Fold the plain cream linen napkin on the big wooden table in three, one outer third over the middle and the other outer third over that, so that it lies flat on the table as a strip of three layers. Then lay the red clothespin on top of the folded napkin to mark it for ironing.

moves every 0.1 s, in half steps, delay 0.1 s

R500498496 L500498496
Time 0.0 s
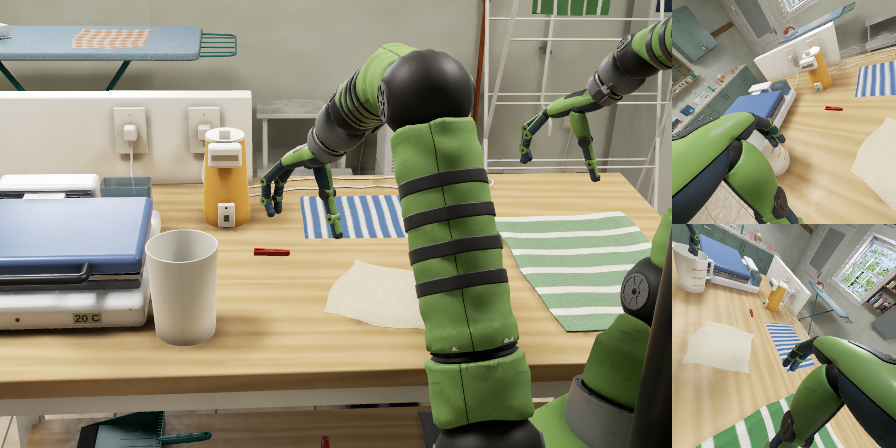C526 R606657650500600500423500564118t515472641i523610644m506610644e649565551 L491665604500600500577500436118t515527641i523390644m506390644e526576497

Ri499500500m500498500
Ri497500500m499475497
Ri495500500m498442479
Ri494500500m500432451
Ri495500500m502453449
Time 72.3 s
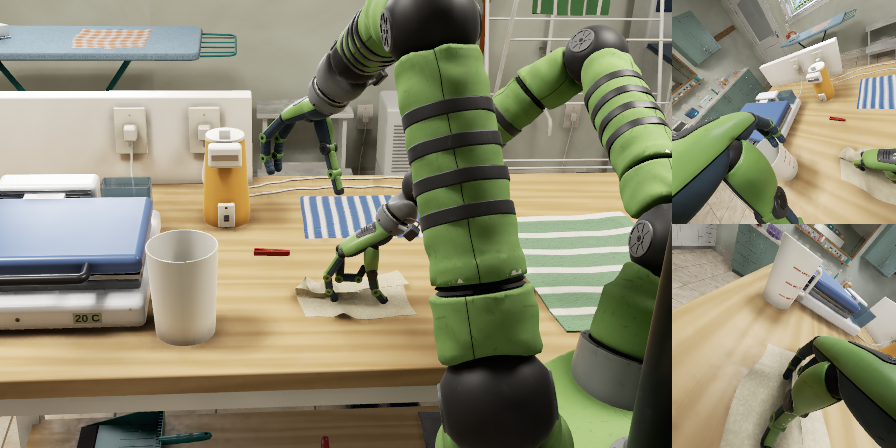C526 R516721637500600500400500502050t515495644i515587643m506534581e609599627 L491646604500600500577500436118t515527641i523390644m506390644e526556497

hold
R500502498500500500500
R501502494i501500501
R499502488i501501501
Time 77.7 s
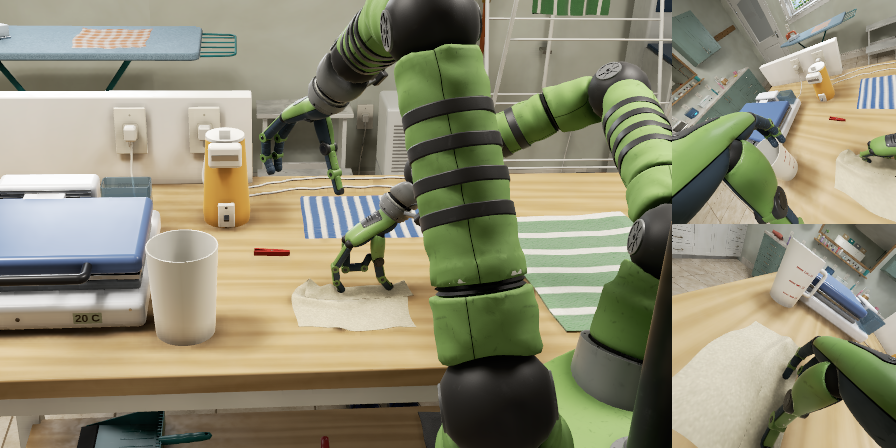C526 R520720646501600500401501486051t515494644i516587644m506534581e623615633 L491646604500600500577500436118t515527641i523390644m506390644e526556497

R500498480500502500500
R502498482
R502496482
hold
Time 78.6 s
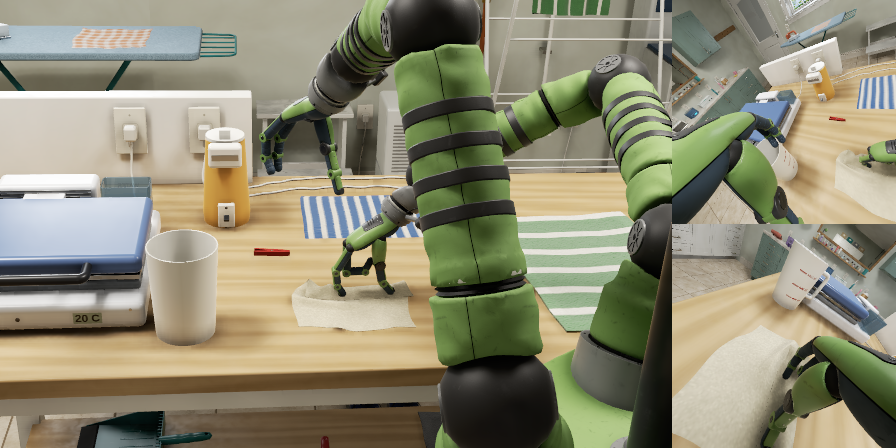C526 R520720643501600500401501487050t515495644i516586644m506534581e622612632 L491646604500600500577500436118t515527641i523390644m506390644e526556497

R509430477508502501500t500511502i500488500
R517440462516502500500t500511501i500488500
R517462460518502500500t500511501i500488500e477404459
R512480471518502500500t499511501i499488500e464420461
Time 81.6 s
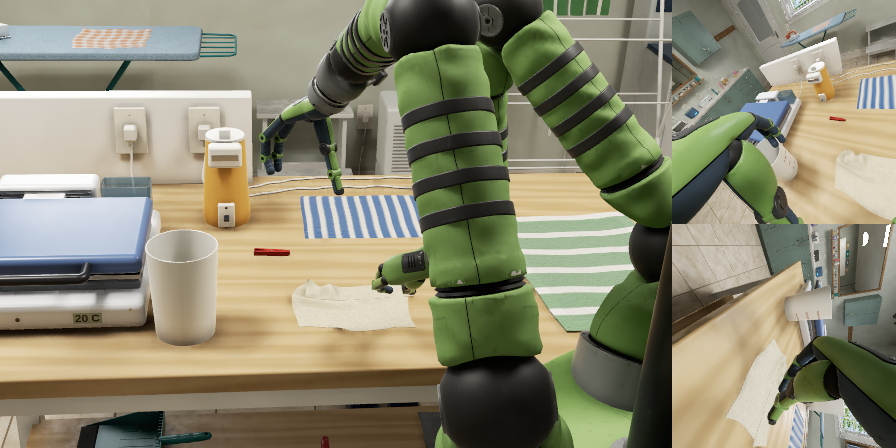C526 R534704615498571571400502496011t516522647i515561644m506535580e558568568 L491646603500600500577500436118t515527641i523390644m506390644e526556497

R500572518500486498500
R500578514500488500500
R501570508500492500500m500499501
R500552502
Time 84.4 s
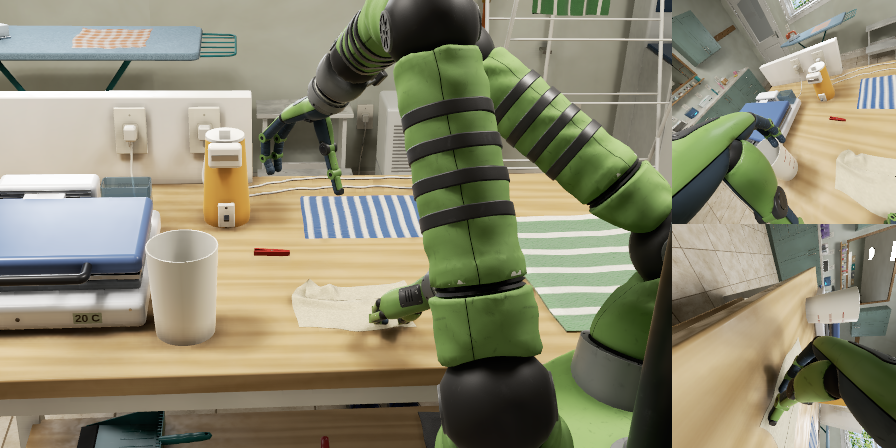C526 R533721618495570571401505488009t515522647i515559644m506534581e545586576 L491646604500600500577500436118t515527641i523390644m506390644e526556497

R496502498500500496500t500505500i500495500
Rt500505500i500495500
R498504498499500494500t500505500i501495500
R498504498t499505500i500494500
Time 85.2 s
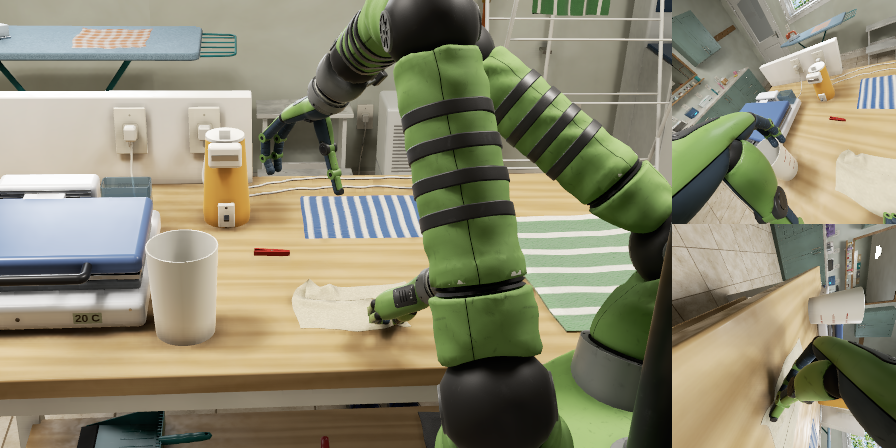C526 R531721617497570571401508488002t515525647i514550645m507534581e545585573 L491646603500600500577500436118t515527641i523390644m506390644e526556497

Ri501492499
Rt499500500i501492499
Rt500501500i501496498
Rt500506500i501493496m500499498
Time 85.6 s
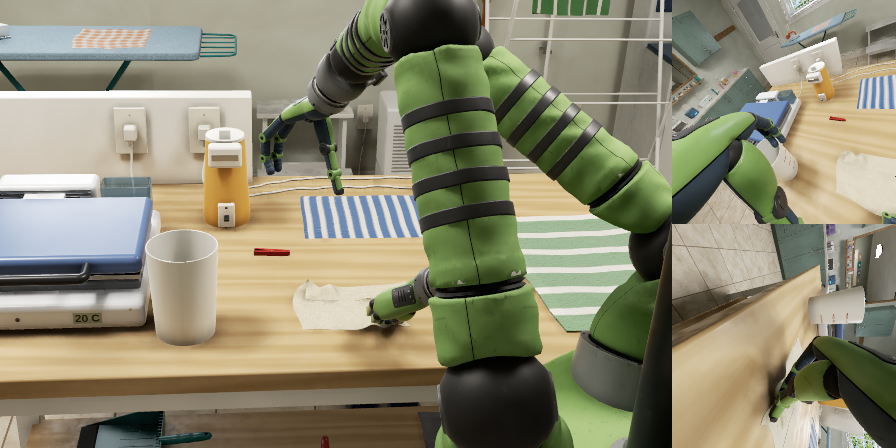C526 R531721617497570571401508489001t516524647i515546645m507534581e545585573 L491646603500600500577500436118t515527641i523390644m506390644e526556497

Rt500511500i502490495m500500496
Rt500513500i502489495
R502500498m500500496
Rm500500496
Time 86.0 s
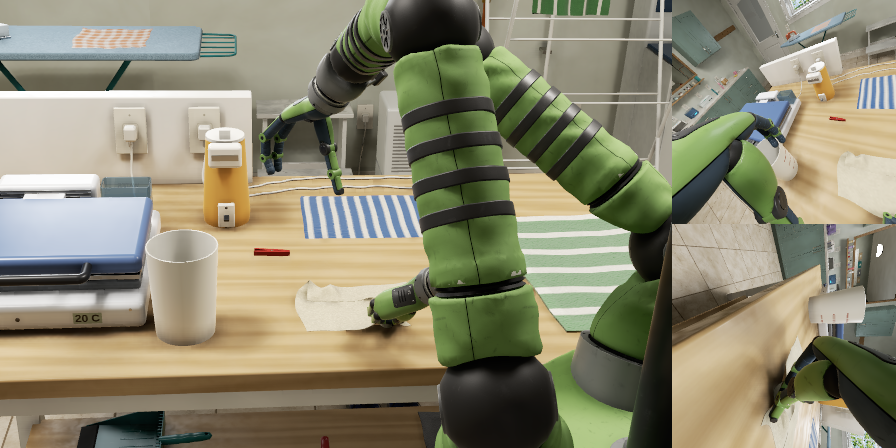C526 R531721618498570571401508489000t515525647i516544643m506535579e545585573 L491646604500600500577500436118t515527641i523390644m506390644e526556497

hold
Rm501500496
Rm501500496
hold
R500500498498500500500
R500496500486500498500
R500492504474502497500
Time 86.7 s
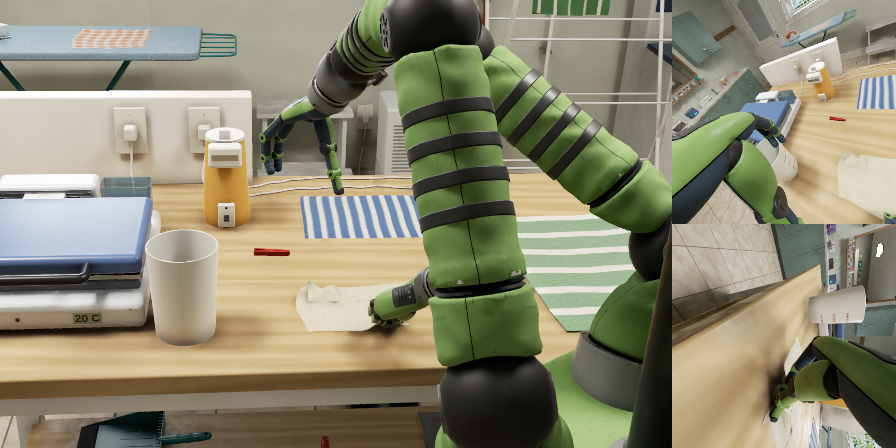C526 R531721618498572570401508489000t515525647i516544643m506535578e546584574 L491646603500600500577500436118t515527641i523390644m506390644e526556497

R499488508462502495500
R499486510458504495500t500510500i501492497
R498482514454504495500t500506500i500496498m500500496
R498482514454504495500t500505500i500496499
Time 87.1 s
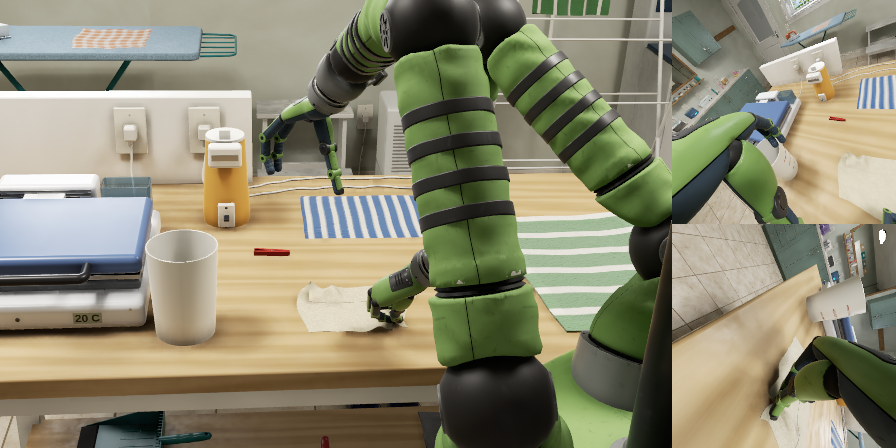C526 R530720618502586550401509489000t516527647i516544643m506535577e561574584 L491646604500600500577500436118t515527641i523390644m506390644e526556497

R496480516454502495500
R496482516456502495500t500507500i501494498m501500496
R496484516462502495500t500508500i501493497
R498488514470502496500t499509500i501492496m501500496e594516574
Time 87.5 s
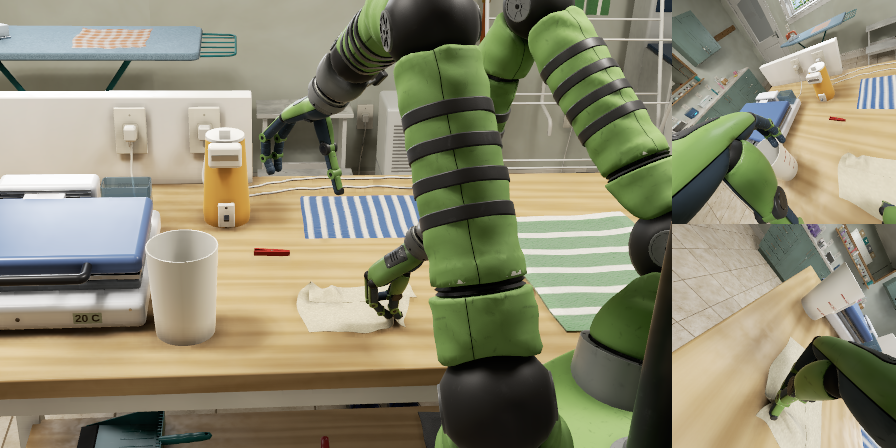C526 R530718620506596526401509488000t516527647i515543644m506535576e581572598 L491646604500600500577500436118t515527641i523390644m506390644e526556497

R499492508474502499500t499508500i501493497e590526571
R499494508476502497500t499504500i500496498
R498500502478502497500t500505500i501496498
R498498504482502498500
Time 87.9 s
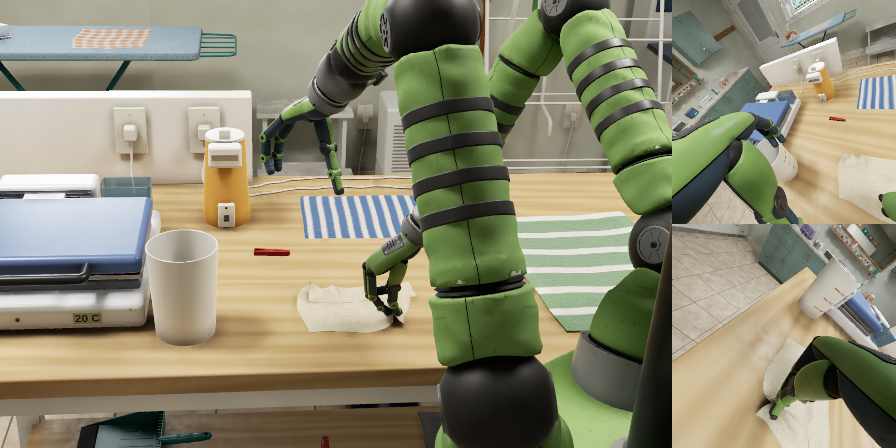C526 R530717621508599511401510488000t516527647i515544644m506535576e597577611 L491646604500600500577500436118t515527641i523390644m506390644e526556497

R497492506488502501500
R497490512490502501500
R497492508488502499500t499504500
R497494506486502498500e582584552
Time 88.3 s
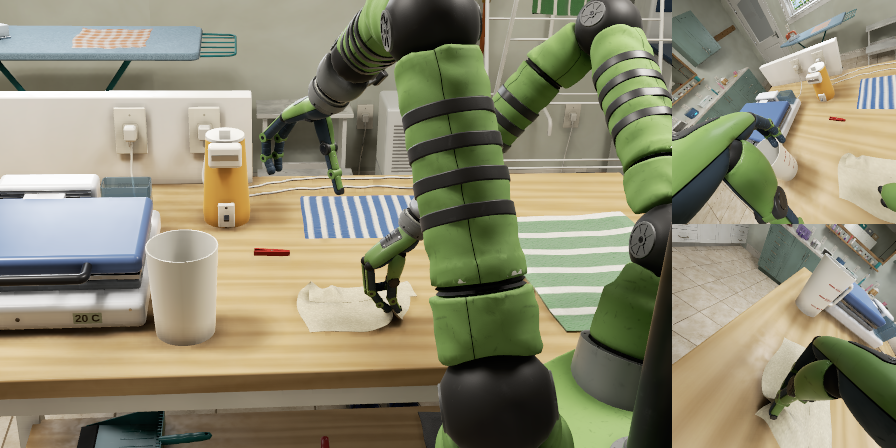C526 R530716622509600503401510488000t516527647i515544644m507535576e613588622 L491646604500600500577500436118t515527641i523390644m506390644e526556497

R497490512476502499500e585598550
R496488518468502498500e581614550
R495486522458502497500
R493488523456504497500
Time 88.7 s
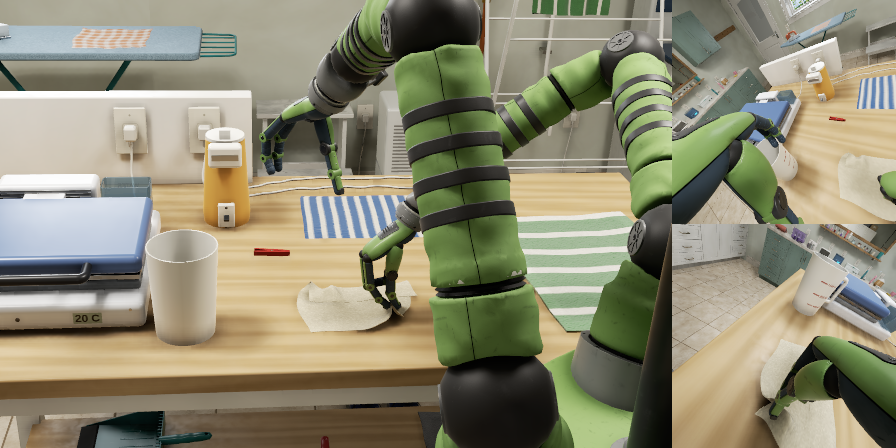C526 R529715625511598485401509488000t516527647i515544644m507535576e627607630 L491646604500600500577500436118t515527641i523390644m506390644e526556497

R493490525454504496500
R493492523454504495500
R495492524454502495500
R495492524456504495500
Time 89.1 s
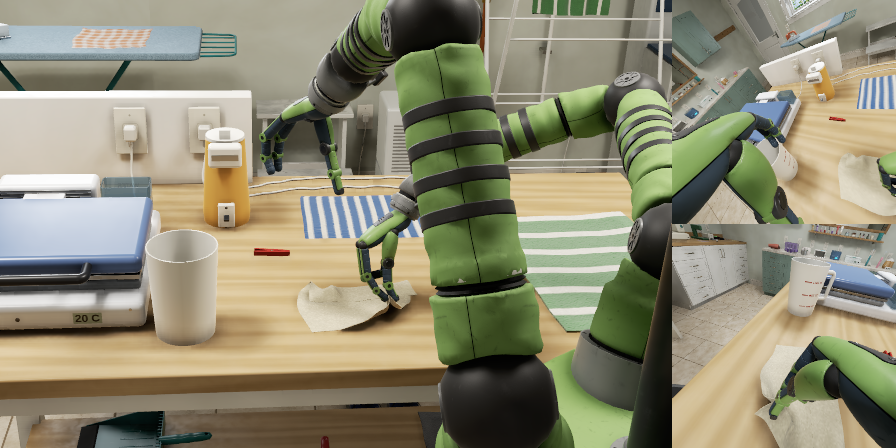C526 R528713628513590458401509488000t516527647i515544644m507535576e630624635 L491646604500600500577500436118t515527641i523390644m506390644e526556497

R495494526456504495500
R493496525456504495500
R495498526456502495500
R495500526456502495500t499505500
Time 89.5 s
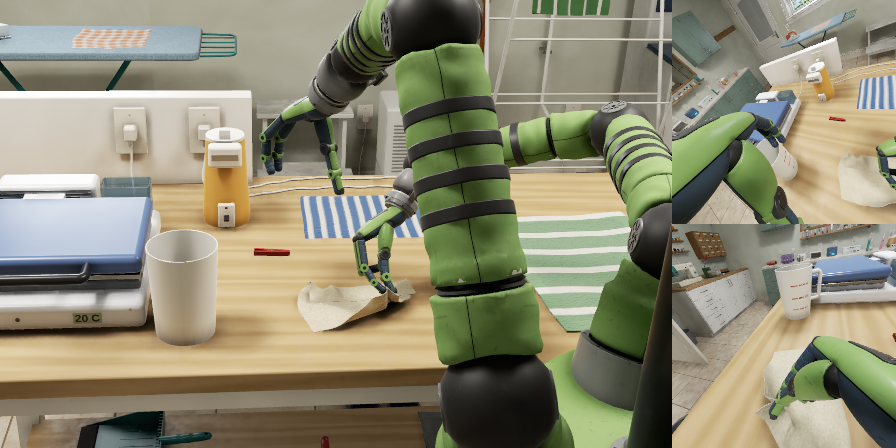C526 R527711632515572432401508487000t516527647i515544644m507535576e625638636 L491646604500600500577500436118t515527641i523390644m506390644e526556497

R494498536461502493500
R492498547466502494500
R499504560478502495500t499504500
R508516565t499505500
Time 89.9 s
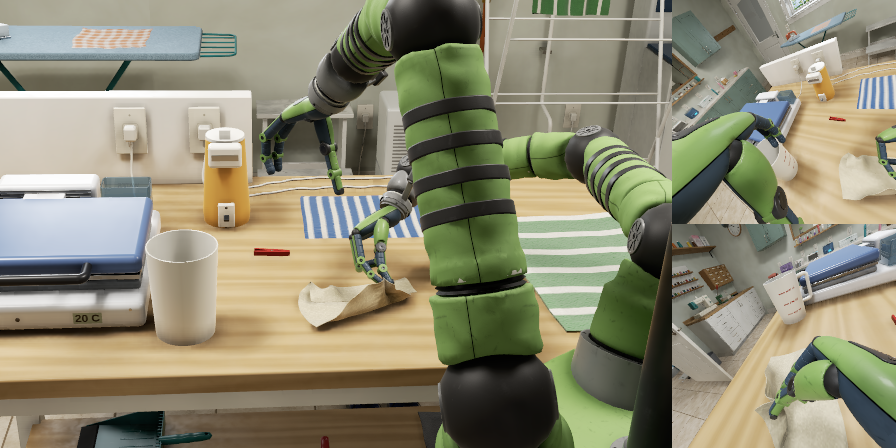C526 R526711639515558420401508487000t516528647i515544644m507535576e615648636 L491646604500600500577500436118t515527641i523390644m506390644e526556497

R522528555t499504500
R530534538500498500500
R526528517502498500500
hold
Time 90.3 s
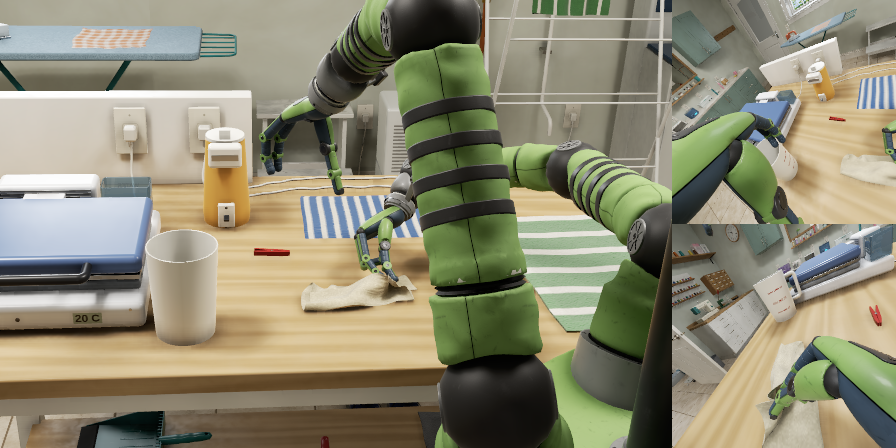C526 R530716648516557419401508487000t516527647i515544644m507535576e610654635 L491646604500600500577500436118t515527641i523390644m506390644e526556497

hold
R500498498
hold
hold
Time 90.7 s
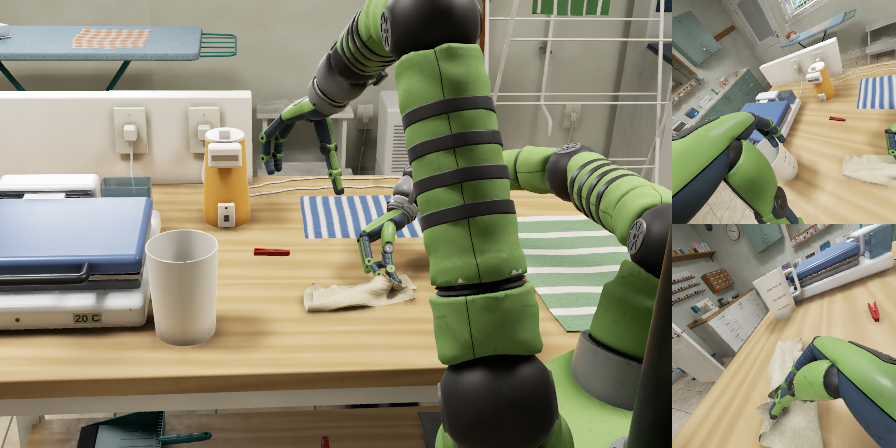C526 R531717648516557420401509486000t516527647i515544644m507535576e610654635 L491646604500600500577500436118t515527641i523390644m506390644e526556497

R500498504
R499498510
R498498514
R498500514
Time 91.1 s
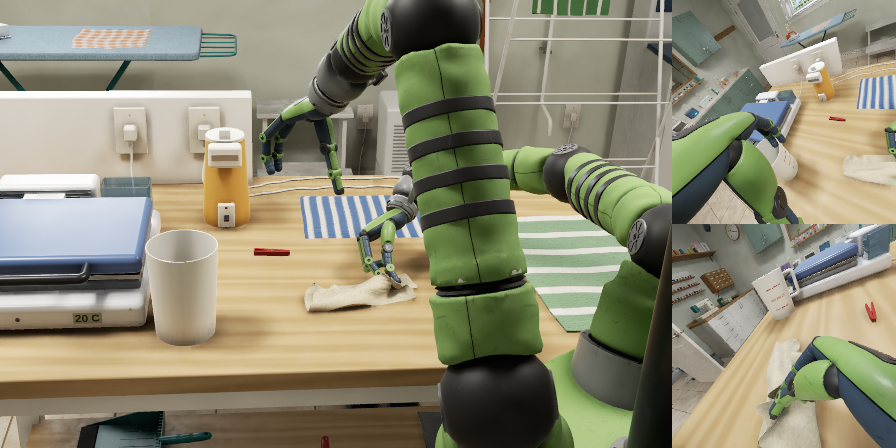C526 R531717650516557420401509487000t516527647i515544644m507535576e608655634 L491646604500600500577500436118t515527641i523390644m506390644e526556497

R496500514
R499500510
R499498506
hold
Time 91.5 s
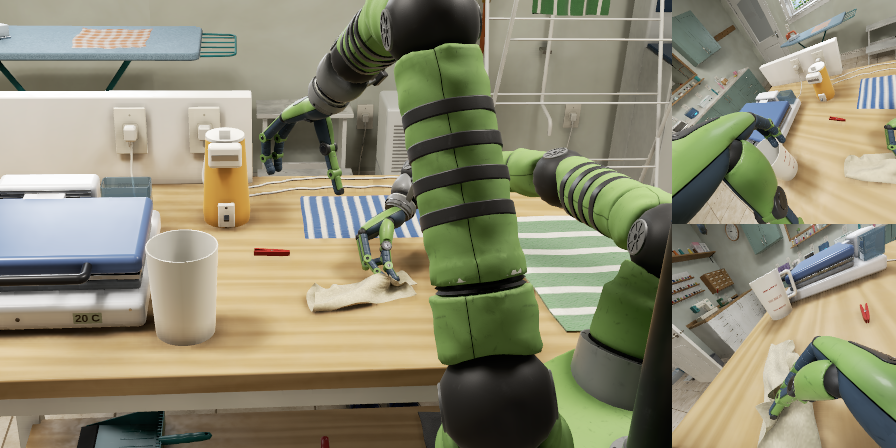C526 R530718653516557420401509487000t516527647i515544644m507535576e604656634 L491646604500600500577500436118t515527641i523390644m506390644e526556497

hold
hold
R502482496
R505468495
R505456495
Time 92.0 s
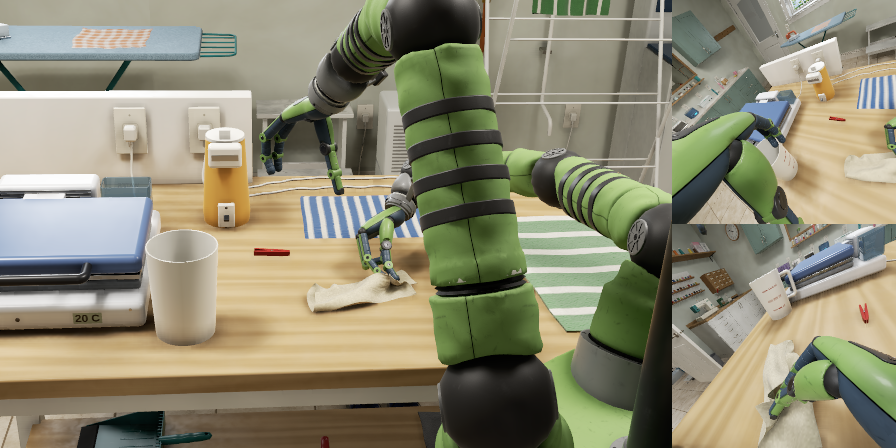C526 R530715652516557420401509486000t516527647i515544644m507535576e605655634 L491646604500600500577500436118t515527641i523390644m506390644e526556497

R505454495e517480506
R505454495e517482506
R505456495
R504470497
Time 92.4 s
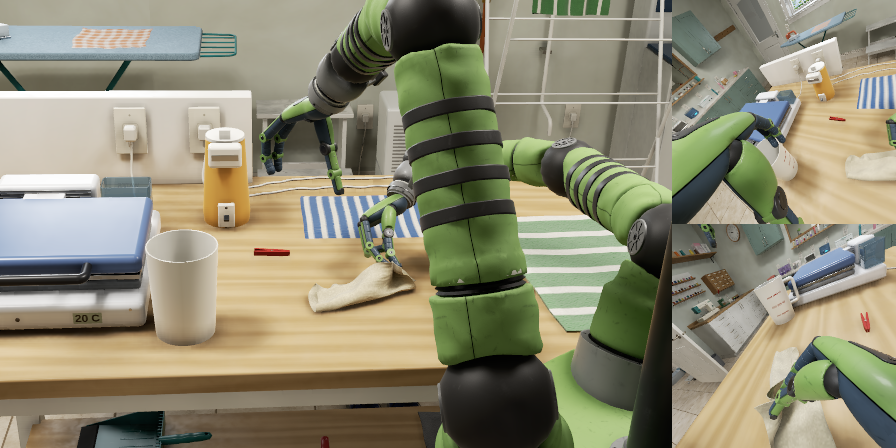C526 R531708652516558420401509486000t516527647i515544644m507535576e609650635 L491646604500600500577500436118t515527641i523390644m506390644e526556497

hold
R500494496
hold
hold
hold
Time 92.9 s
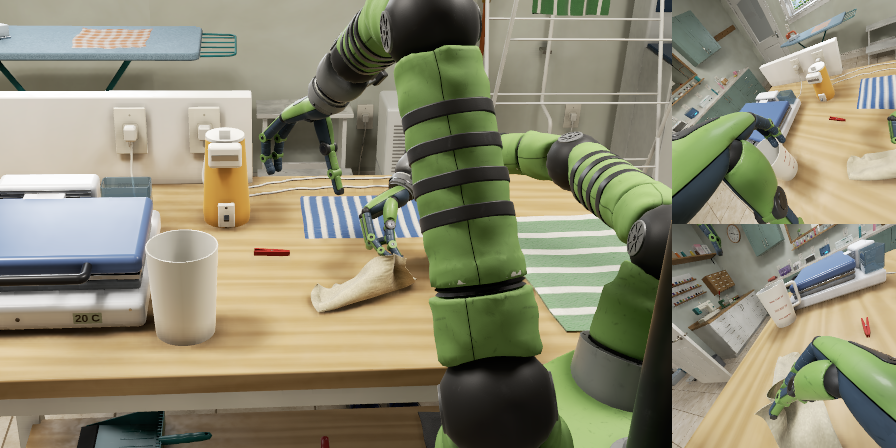C526 R532706652516557420401509486000t516527647i515544644m507535576e610649635 L491646604500600500577500436118t515527641i523390644m506390644e526556497

R499498508504500500500
R498500518508500501500
R497502526510498501500
R497506526512498501500
R499510524512498501500
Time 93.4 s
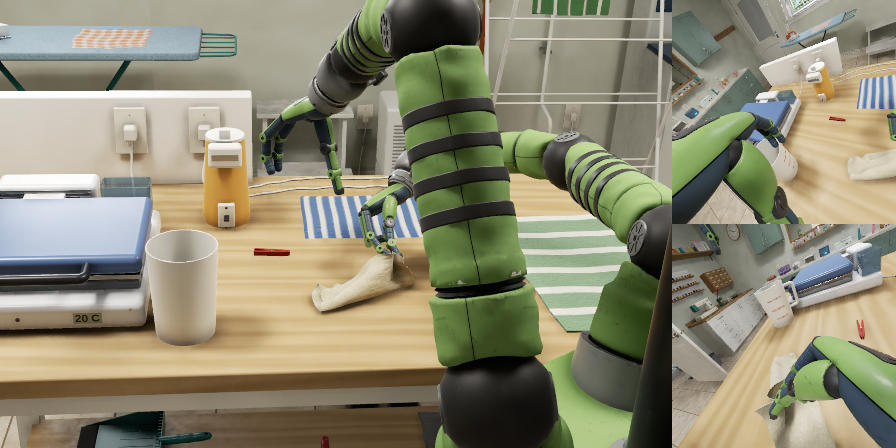C526 R531707656516562423401509486000t516527647i515544644m507535576e606649635 L491646604500600500577500436118t515527641i523390644m506390644e526556497

R498512520512500501500
R501508512
R500504504
hold
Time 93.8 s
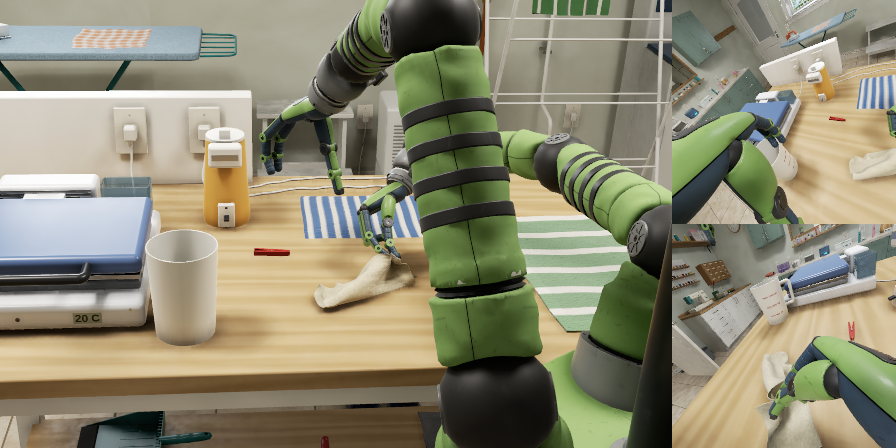C526 R531709660516565426401509487000t516527647i515544644m507535576e604650635 L491646604500600500577500436118t515527641i523390644m506390644e526556497

hold
hold
R504502502504496500500
R505510509508492501500
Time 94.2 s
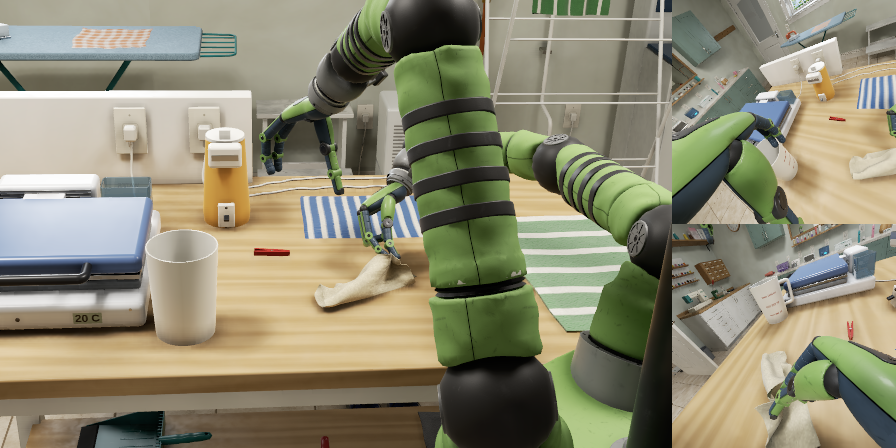C526 R531710660516566426401509486000t516527647i515544644m507535576e603650634 L491646604500600500577500436118t515527641i523390644m506390644e526556497

R505518513510490501500
R503520510508490501500
R501522506506490501500
R500522502506492501500
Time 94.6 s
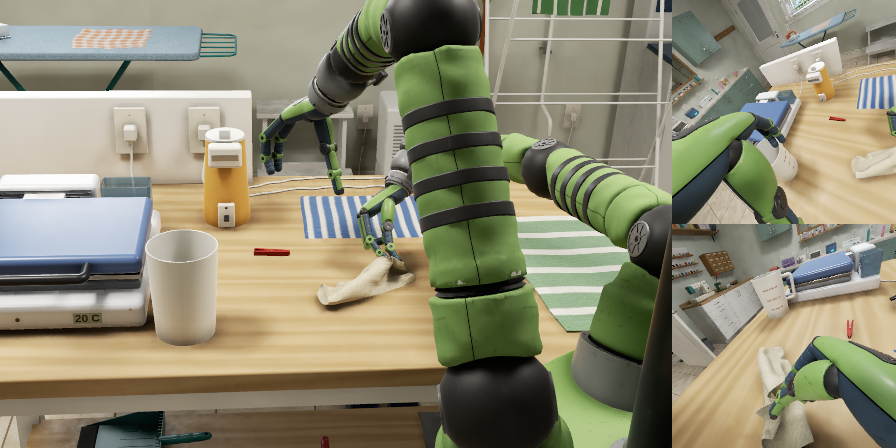C526 R531714663520569431402509481000t516527647i515544644m507535576e596653633 L491646604500600500577500436118t515527641i523390644m506390644e526556497

R500516498504494500500
hold
hold
hold
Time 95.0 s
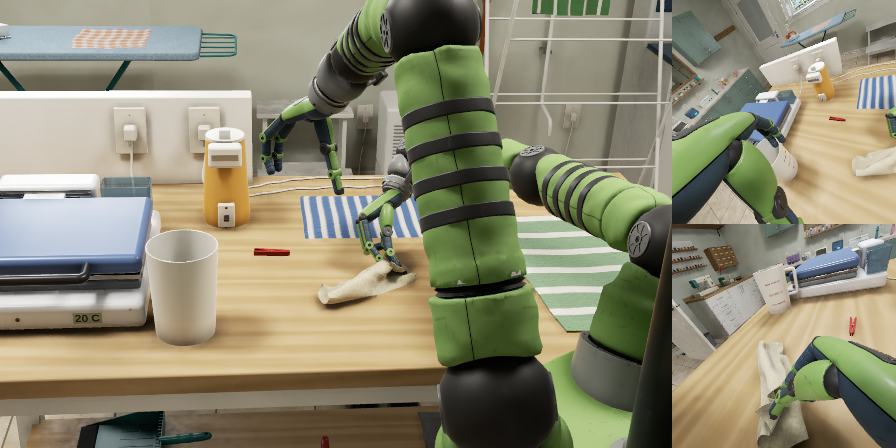C526 R532716663521571432403509478000t516527647i515544644m507535576e593654632 L491646604500600500577500436118t515527641i523390644m506390644e526556497

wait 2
R502496498t499503500i500497498m500500497
R504496498t499500500i500505499m500499500
R510498499t499496500i500513500m500498504
R518500500t499494500i500515501m500498505
R528502505i500512501
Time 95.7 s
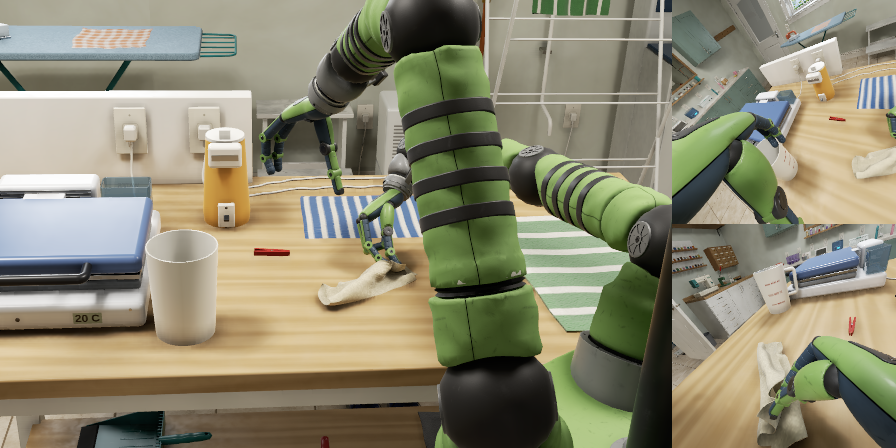C526 R533716664521571433403509478005t516524647i515555644m506534579e594654632 L491646604500600500577500436118t515527641i523390644m506390644e526556497

R535502512
R540500519
R542498523e450528480
R536486522502500500500e467512486
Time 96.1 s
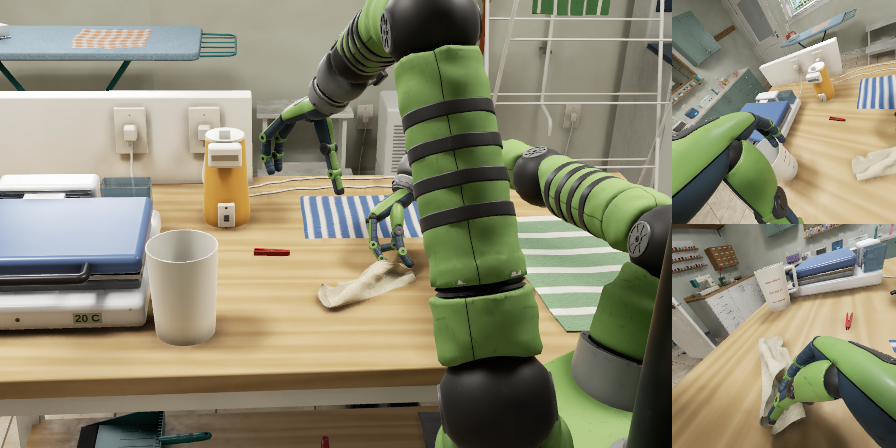C526 R538717667521571433403509478010t516522647i516560644m506533580e593656631 L491646604500600500577500436118t515527641i523390644m506390644e526556497

R524470515506500501500e513482508
R519454512510498501500e554454521
R509444507514498504500e570438524
R496440502520500504500
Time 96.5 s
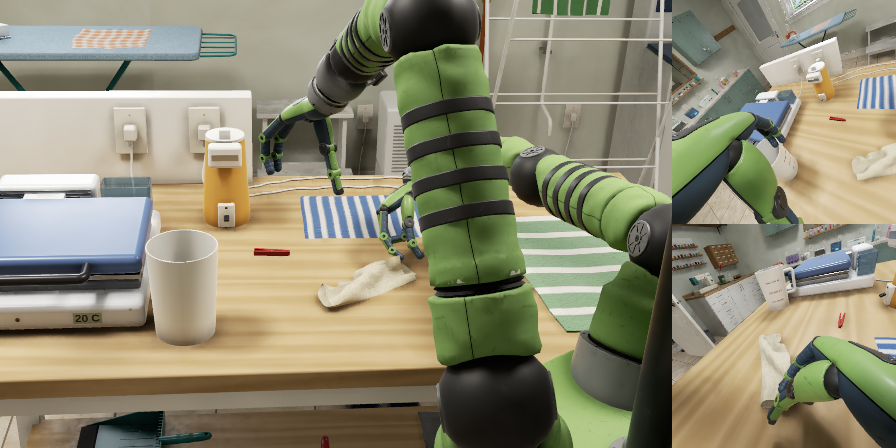C526 R543711672521574436403509478010t516522647i516560644m506533580e598651633 L491646604500600500577500436118t515527641i523390644m506390644e526556497

R480438496527500507500
R469448488533500510500
R464458482535500512500
R464468480531502510500
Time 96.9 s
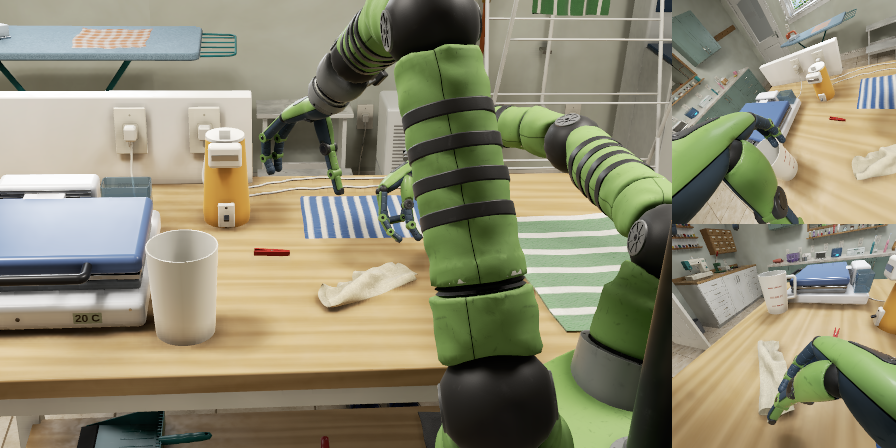C526 R539703672518584449403508479010t516522647i516560644m506533580e612635636 L491646604500600500577500436118t515527641i523390644m506390644e526556497

R470472482529502510500t499500499
R473476487525502509500
R477478489521500509500m500500502
R479482489517500506500
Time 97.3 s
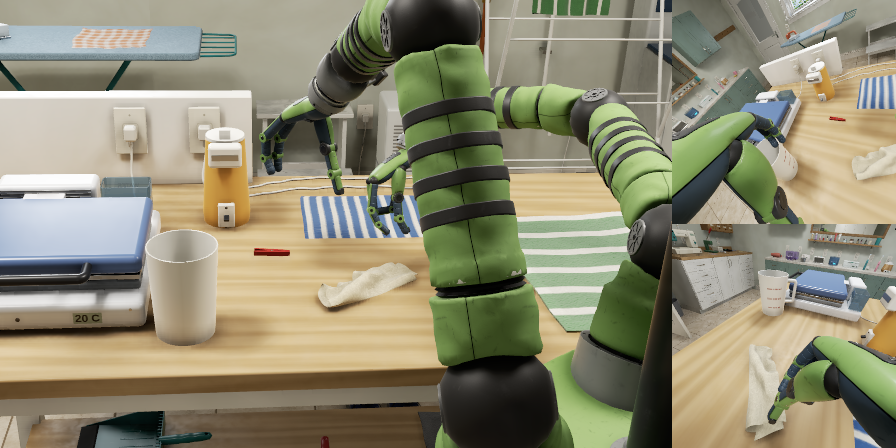C526 R533699670513592464402506481009t516523647i516560644m506534580e619626635 L491646604500600500577500436118t515527641i523390644m506390644e526556497

R485486490512500503500t499498499
R493492493508500503500
Rm500500501
hold
